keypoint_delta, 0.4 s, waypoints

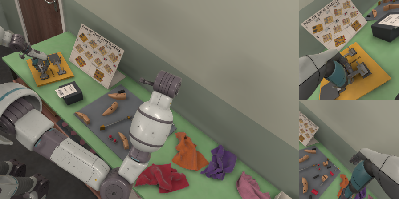R 178 843 755, 0 100 0, 46 0 89, 119, tips 21 -14 152, 30 130 154, 6 130 155. L -601 1256 1337, -7 100 -5, -87 -8 -49, 7, tips 22 -44 153, 33 -72 154, 9 -71 154. Base. Camera 1303, 9 74 67, 99 -13 0

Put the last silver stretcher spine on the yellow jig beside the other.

R500500500 L501506500506500503493499496t502481493i499508497m499508497 B500500500
